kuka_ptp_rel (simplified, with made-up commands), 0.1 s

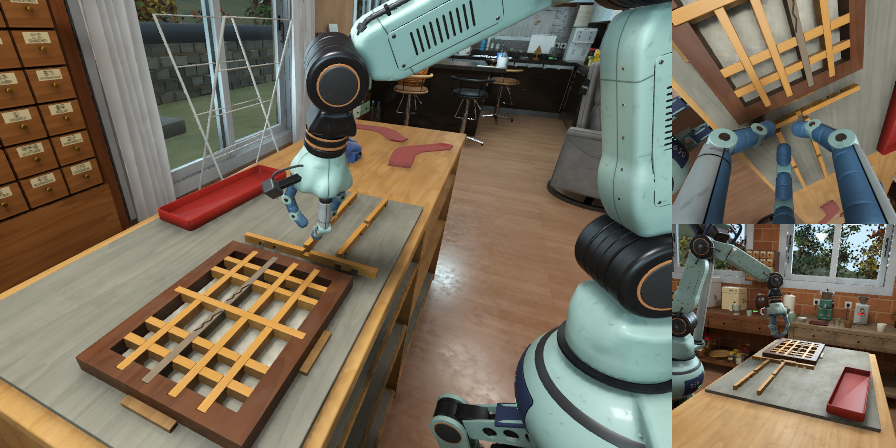R joints -21 2 106 -22 56 83, 430 98 983, 20 -18 -96, 61 -75 27, 23, tips 0 -20 147, 17 9 146, -17 9 146. Torso joints 151. Base. Camera 190 555 1275, 35 -80 -49, -91 -42 3

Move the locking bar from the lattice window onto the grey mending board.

PTP_REL {A1 -1.50, A2 0.68, A3 0.20, A4 -2.56, A5 -2.23, A6 4.16}
GRIP(24.7)
